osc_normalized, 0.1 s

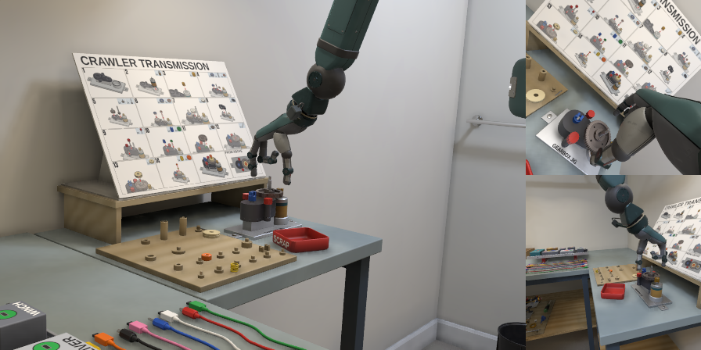R 617 -155 118, 2 -1 -100, 96 -29 2, 52, tips 15 0 124, 15 90 124, 6 43 74. Base. Camera 125 1036 336, 39 -91 -17, -92 -40 5

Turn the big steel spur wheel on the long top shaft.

[0.000, 0.000, 0.000, 0.000, 0.000, 0.000, 0.19, 0.001, 0.025, -0.029, 0.004, -0.057, -0.075, 0.000, 0.000, 0.000, 0.000, 0.000, 0.000]
